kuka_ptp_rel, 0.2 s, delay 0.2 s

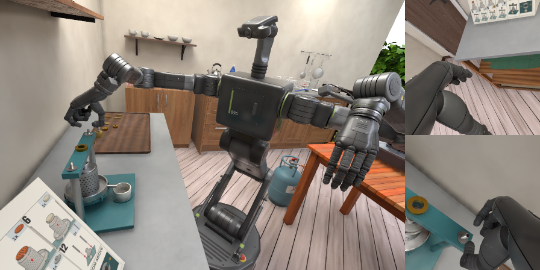R joints 93 46 -75 86 53 -92 69, 601 -315 235, 0 0 -100, 83 -55 0, 17, tips 17 25 107, 17 69 108, 6 43 74, -10 40 66, -22 39 59. L joints 97 93 -62 131 88 -85 38, 344 367 294, 0 0 -100, -100 1 0, 96, tips 15 12 123, 21 -106 124, 4 -106 125, -13 -107 122, -28 -104 102. Torso joints 272. Base. Camera 876 318 535, -76 -49 -42, -59 80 13

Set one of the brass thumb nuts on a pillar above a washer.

R: PTP_REL {A1 1.11, A2 -0.35, A3 0.61, A4 -0.47, A5 0.51, A6 -1.21, A7 -0.80}
